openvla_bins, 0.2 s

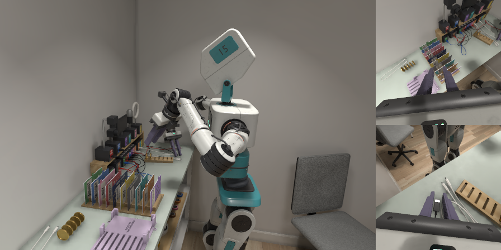R -72 213 1880, 28 94 -21, -82 12 -56, 26. L -158 68 1120, -51 66 55, 58 -20 79, 30. Base. Camera 767, 5 -96 -29

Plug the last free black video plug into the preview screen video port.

125 127 132 128 128 128 51 128 128 128 128 128 128 60 128 128 128
